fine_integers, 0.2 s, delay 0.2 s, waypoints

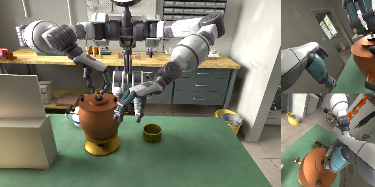R 743 -93 1128, 1 1 -100, 4 100 1, 20, tips 21 38 153, 30 78 154, 5 79 154. L 891 51 1077, 35 -35 -87, -62 61 -50, 100, tips 21 2 153, 29 -118 155, 6 -118 155. Base. Camera 1518 78 1482, -90 2 -43, 1 100 2
74342,-9325,112782,702,31286,194,2039,2143,3778,15271,2984,7779,15440,532,7935,15404,89144,5096,107725,-10995,26411,-7068,10040,2106,247,15284,2947,-11832,15471,581,-11833,15494,0,0,0

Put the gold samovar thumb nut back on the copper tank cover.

74359,-9425,111909,695,31219,269,580,2336,5820,14653,2926,6468,15010,563,7322,15208,89140,5086,107753,-11044,26375,-6982,9996,2110,238,15287,2946,-11853,15461,581,-11846,15495,-31,32,5
